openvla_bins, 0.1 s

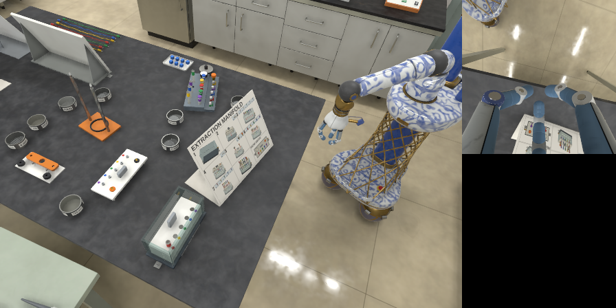R 410 -67 1295, -5 63 78, -65 57 -50, 21, tips 0 -19 146, 16 10 146, -16 9 146. Base. Camera 1924, 4 -63 -78

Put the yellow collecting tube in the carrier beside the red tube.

128 128 128 128 128 128 38 128 128 128 128 128 128 128 128 128 128 126 128
